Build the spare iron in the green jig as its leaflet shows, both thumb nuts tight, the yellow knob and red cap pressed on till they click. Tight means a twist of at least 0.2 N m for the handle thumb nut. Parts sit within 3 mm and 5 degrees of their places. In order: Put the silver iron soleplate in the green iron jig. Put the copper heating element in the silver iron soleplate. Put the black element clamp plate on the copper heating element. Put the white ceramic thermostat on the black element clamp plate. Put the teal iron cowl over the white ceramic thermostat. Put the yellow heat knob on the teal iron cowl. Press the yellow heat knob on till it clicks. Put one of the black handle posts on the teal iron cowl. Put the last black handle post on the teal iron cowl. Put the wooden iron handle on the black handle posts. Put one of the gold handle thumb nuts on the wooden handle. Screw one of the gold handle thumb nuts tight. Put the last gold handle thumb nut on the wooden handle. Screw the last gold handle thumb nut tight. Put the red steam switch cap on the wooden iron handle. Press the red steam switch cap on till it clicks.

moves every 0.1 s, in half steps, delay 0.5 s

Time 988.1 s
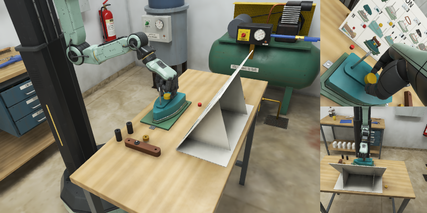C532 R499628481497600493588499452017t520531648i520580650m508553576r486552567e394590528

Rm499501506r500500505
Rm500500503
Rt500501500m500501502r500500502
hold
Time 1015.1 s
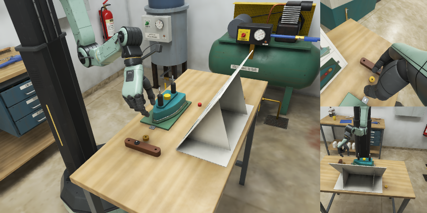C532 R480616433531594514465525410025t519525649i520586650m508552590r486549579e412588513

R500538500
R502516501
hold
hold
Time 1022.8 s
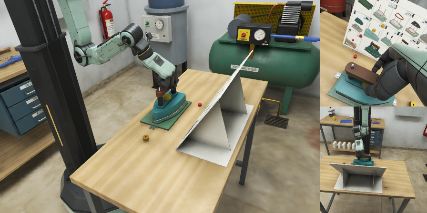C532 R498616480502596529586513451023t520527648i520586650m508552581r486550572e404590522

R500494500
R502470501
R506446505497500500500t500501500i500499500
R531448521486496505500t500502500i500498500
R559462538477492507500t500508499i501492499m500500498r500501498
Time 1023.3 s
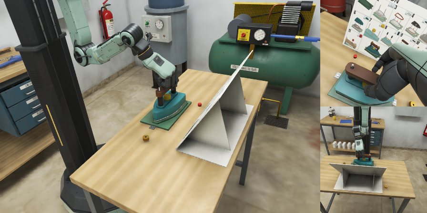C532 R498616480502596529586513451024t520526648i520586650m508552588r486548579e404590522

R573474546471492508500t499500500i500499500m499500500r500500501
R575488550470492510500t500499500r500500501
R577500551470492510500m500500501
R577518551470492507500
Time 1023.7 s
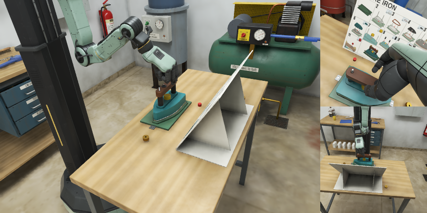C532 R499610481502596528586513451024t520526648i520586650m508553590r486548579e406589521

R577532551468492506500
R563534543474494505500
R545528530482496504500
R522518514490496500500
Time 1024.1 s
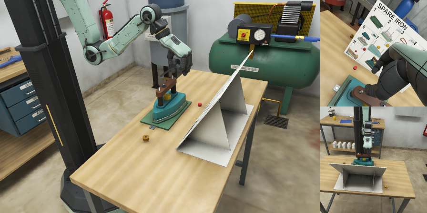C532 R515604490493600504588509454021t519528648i520584650m508553589r486548580e418588519

R505506504
R498502499501500498500
hold
hold
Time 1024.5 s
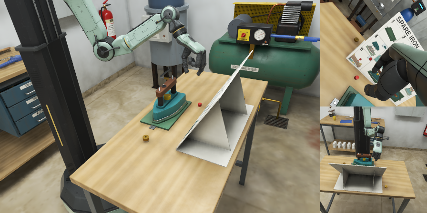C532 R530610499487598483590504457022t520528648i520584650m508553589r486548580e429585523

B507500500
B520500500
B533500500
B539500499
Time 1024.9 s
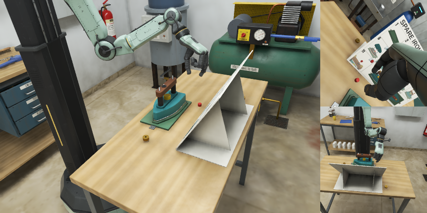C532 R532612500487597480591503458022t520528648i520584650m508553589r486548580e430585525

B538500499
B529500500
R492494501 B515500500
hold
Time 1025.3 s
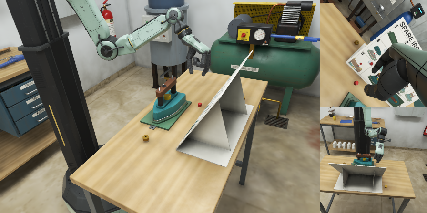C532 R537611499488597480591502458022t520528648i520584650m508553589r486548580e434585524

hold
hold
hold
R519508527488500489500
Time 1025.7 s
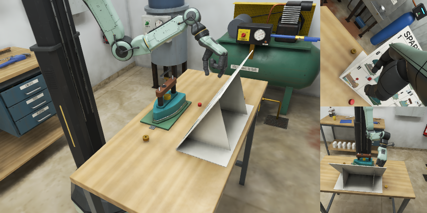C532 R553613496487597480591504458022t520528648i520584650m508553589r486548580e449585521

R535514557479498479500
R557526571478490486500
R580536566481484498500
R585536540490484513500
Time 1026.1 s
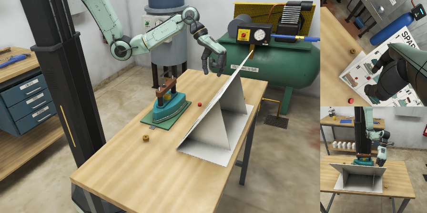C532 R552611496488597480591503458022t520528648i520584650m508553589r486548580e450585521

R575534514497484523500
R566530502502484527500
R560524490501490521500
R561518469500502510500
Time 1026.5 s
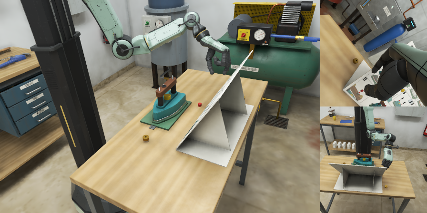C532 R562616507497594467592489462022t520528648i520584650m508553589r486548580e450585525

R562518454500510503500
R549532449499514494500
R526550452499518484500
R505558466499514484500
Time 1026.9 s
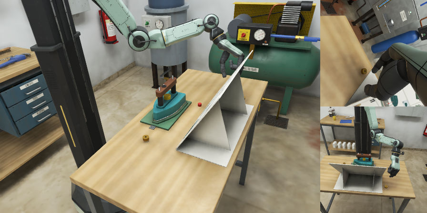C532 R578623510485592463596505473022t520528648i520584650m508553589r486548580e468577527

R499552484497506490500
R500536497
R502516501
R503504500501500498500
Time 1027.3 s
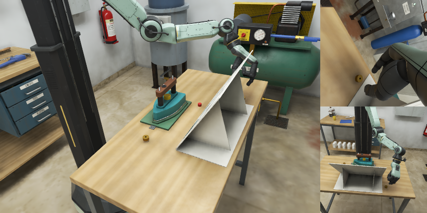C532 R588628502480591464594507466022t520528648i520584650m508553589r486548580e484566525

hold
R498498499
hold
R500504500
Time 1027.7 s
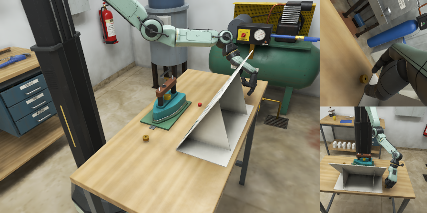C532 R589639497484592464592501460022t520528648i520584650m508553589r486548580e485565524

R498518499
R498528499
R498528499
R500522500
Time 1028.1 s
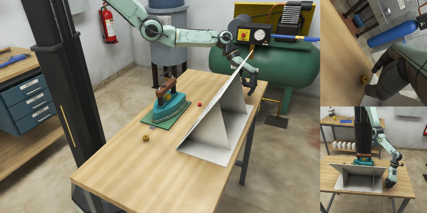C532 R589639497484592464592500460022t520528648i520584650m508553589r486548580e485565524

R500512500
R500502500
R500500500
hold
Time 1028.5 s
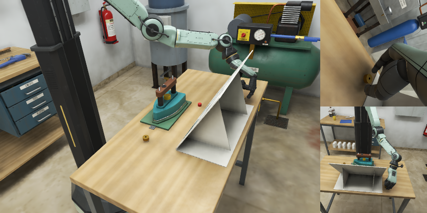C532 R589644497484592464592500460022t520528648i520584650m508553589r486548580e486564524

hold
Rt500501500i500498500
R499502502t499504500i500496500
Ri500495500
Rt500504500i501495500
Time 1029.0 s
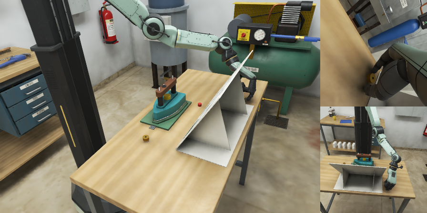C532 R589646497484592464592500460022t520528648i520584650m508553589r486548580e487563524

Rt500503500i500495500
Rt500503501i500495500
R500502500i501494500
Rt500503500i501493500
Rt500505500i501493500
